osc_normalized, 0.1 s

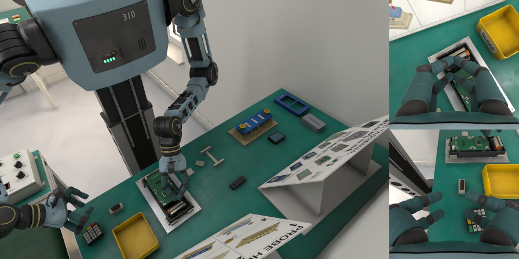R 253 -291 65, 1 77 -64, 100 -2 0, 34, tips 19 -25 110, 19 25 110, -19 25 109, -19 -25 109. L 383 -54 61, 52 -30 -80, -51 -86 -1, 0, tips 19 6 131, 19 -7 131, -19 -8 131, -19 5 130. Base. Camera 726 -189 741, -57 37 -73, 60 80 -6

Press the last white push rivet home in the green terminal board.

[0.000, 0.000, 0.000, 0.000, 0.000, 0.000, 0.39, 0.000, 0.000, 0.000, 0.000, 0.000, 0.000, 0.000, 0.000, 0.000, 0.000, 0.000, 0.000, 0.002, 0.001, 0.014, 0.000, 0.000, 0.000, 1.00, 0.000, 0.000, 0.000, 0.000, 0.000, 0.000, 0.000, 0.000, 0.000, 0.000, 0.000, 0.000, 0.000, 0.000, 0.000]
